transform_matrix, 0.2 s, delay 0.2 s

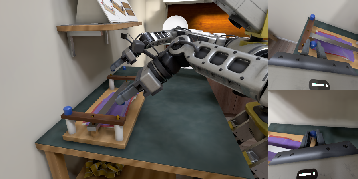R 630 -14 126, 78 25 -58, 31 -95 0, 22. L 476 335 136, 77 9 -63, 11 -99 -1, 23. Base. Camera 335 738 342, 23 -89 -39, -97 -23 -3
right matrix: 0.546 0.314 0.777 0.630 0.184 -0.949 0.255 -0.014 0.817 0.003 -0.576 0.126; gripper: 0.022
left matrix: 0.623 0.113 0.774 0.476 0.066 -0.994 0.092 0.335 0.779 -0.006 -0.627 0.136; gripper: 0.023
base: 0.000 0.000 0.000

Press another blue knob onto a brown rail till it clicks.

right matrix: 0.537 0.337 0.773 0.632 0.196 -0.941 0.275 0.015 0.821 0.004 -0.572 0.124; gripper: 0.000
left matrix: 0.623 0.141 0.769 0.474 0.085 -0.990 0.112 0.371 0.777 -0.005 -0.629 0.125; gripper: 0.000
